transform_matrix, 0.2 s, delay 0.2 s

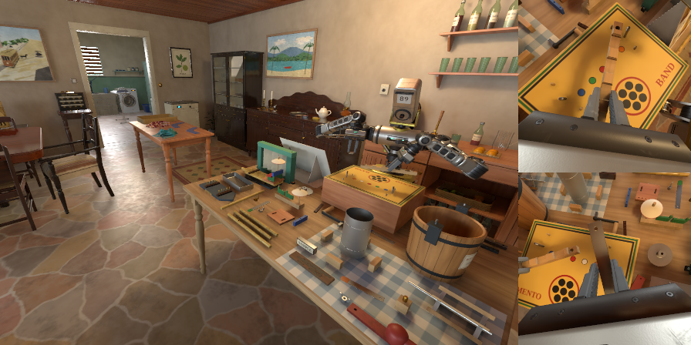R 422 -183 318, 53 11 -84, 21 -98 0, 23. L 430 33 267, 15 -52 -84, -96 -28 0, 17. Base. Camera 1821 175 729, -74 -55 -39, -60 80 2
right matrix: 0.820 0.205 0.534 0.422 0.174 -0.979 0.109 -0.183 0.545 0.004 -0.839 0.318; gripper: 0.023
left matrix: 0.238 -0.959 0.153 0.430 -0.804 -0.283 -0.523 0.033 0.545 0.001 -0.838 0.267; gripper: 0.017
base: 0.000 0.000 0.000

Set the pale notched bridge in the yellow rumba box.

right matrix: 0.820 0.205 0.534 0.422 0.174 -0.979 0.109 -0.182 0.545 0.004 -0.839 0.318; gripper: 0.000
left matrix: -0.015 -1.000 -0.005 0.432 -0.840 0.016 -0.542 -0.007 0.542 -0.004 -0.840 0.253; gripper: 0.000
